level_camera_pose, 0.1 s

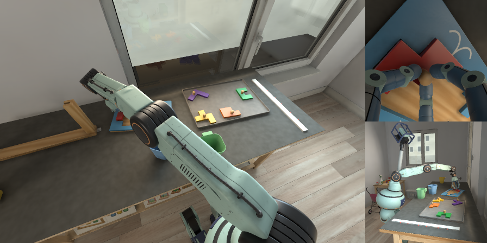R -307 588 547, 12 95 30, 92 -22 32, 13, tips 0 -15 145, 12 7 146, -13 7 146. Base. Camera 636, 0 79 62, 100 0 0
R423647387512595530592478532013t500500500i500500500m500500500 B500500500

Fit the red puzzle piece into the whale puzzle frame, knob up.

R423648387511594532592479532000t499508496i496497498m509493495
